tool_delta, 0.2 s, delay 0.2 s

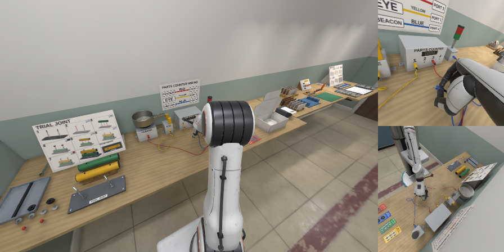R 50 641 742, -25 95 20, 44 -7 89, 0, tips 25 52 154, 26 78 157, 9 64 89, -14 61 79, -31 60 72. Base. Camera 707, 0 60 80, 100 0 0

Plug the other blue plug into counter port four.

R495563504498500534501t501512495i502489494m500500500r500500500l501500500 B500500500
